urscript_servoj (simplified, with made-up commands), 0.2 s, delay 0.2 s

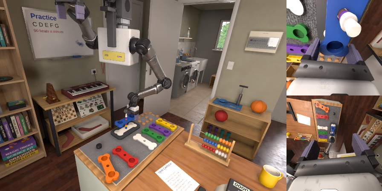R joints 124 -19 -108 21 -50 110 -138, 569 100 818, 0 0 -100, 0 -100 0, 94. L joints -31 28 -26 121 7 -80 17, 149 217 117, 0 0 -100, -31 -95 0, 75. Torso joints 719. Base. Camera 1116 670 763, -86 -33 -39, -38 92 6
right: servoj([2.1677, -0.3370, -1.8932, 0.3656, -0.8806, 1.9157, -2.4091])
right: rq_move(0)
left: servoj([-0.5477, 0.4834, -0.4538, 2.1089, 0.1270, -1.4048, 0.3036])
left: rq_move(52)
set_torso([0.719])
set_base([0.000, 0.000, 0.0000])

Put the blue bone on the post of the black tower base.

left: servoj([-0.4996, 0.4365, -0.4807, 1.8775, 0.1099, -1.2315, 0.2791])
left: rq_move(81)
set_base([0.000, 0.000, -0.0002])
